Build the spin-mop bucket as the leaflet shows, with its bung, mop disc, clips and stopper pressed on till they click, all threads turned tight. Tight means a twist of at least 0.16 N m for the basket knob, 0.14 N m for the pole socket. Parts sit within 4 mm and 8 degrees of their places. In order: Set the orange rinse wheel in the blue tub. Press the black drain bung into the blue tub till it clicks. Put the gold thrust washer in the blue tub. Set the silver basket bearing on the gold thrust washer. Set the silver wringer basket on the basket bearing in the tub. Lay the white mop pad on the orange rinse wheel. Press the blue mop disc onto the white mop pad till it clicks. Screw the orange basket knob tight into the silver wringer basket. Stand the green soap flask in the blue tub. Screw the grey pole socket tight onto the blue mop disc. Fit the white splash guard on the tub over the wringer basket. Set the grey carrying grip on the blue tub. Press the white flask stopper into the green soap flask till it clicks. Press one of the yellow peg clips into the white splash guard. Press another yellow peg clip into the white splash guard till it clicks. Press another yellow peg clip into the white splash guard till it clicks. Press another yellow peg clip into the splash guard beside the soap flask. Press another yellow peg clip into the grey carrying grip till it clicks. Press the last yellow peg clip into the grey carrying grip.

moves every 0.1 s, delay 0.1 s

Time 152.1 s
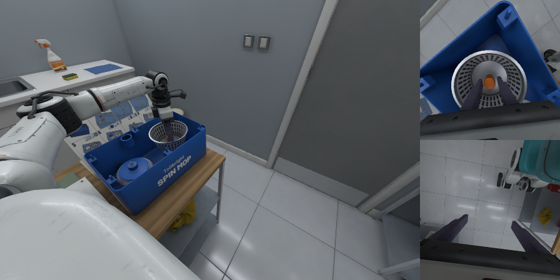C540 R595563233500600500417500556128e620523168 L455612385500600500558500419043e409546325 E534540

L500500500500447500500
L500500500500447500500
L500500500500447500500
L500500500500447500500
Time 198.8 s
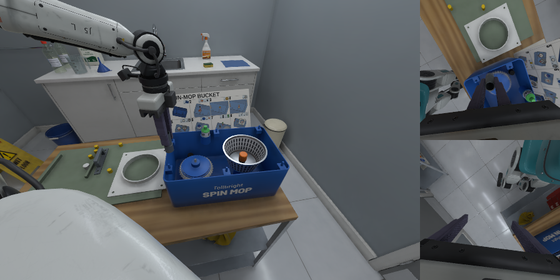C540 R594563233500600500417500556128e620523168 L471583347499600500507500600024e413489308 E534540

L540522512501489499500
L531521511501491499500e530506519
L523518508501493499500e517512517
L513513506501496499500e508510511
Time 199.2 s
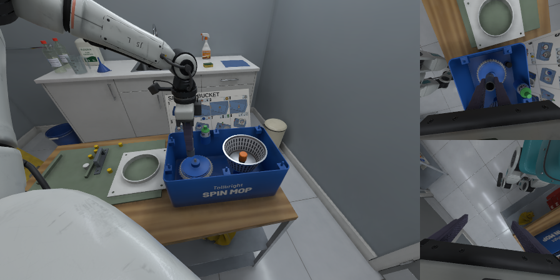C540 R594563233500600500417500556128e620523168 L485593351500600500493500600024e427491317 E534540

L505509504e504505505
L502505502
hold
L500499500500499500500
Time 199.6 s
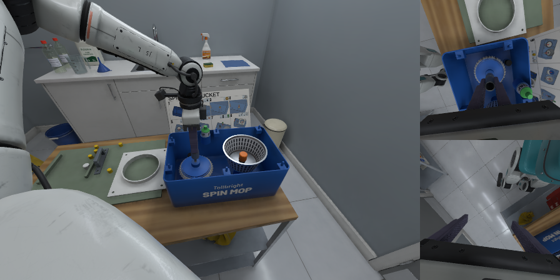C540 R594563233500600500417500556128e620523168 L486595352500600500492500600024e429492319 E534540

L499499500
hold
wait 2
L500501500
L500504500
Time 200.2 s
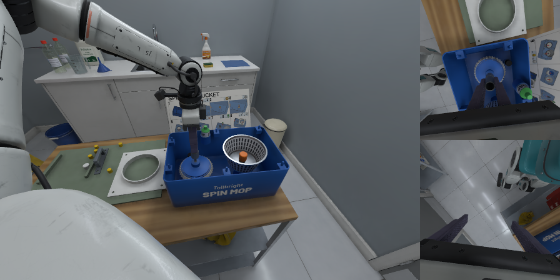C540 R594563233500600500417500556128e620523168 L486595352500600500491500600024e429492318 E534540

L499505500
L499505500
L500506499
L500506499
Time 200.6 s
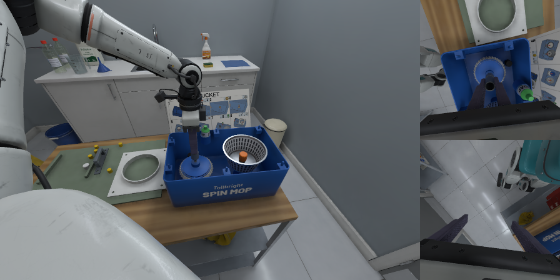C540 R594563233500600500417500556128e620523168 L486598352500600500491500600024e429493319 E534540

L500506500
L500506500
L500505500
L500505500
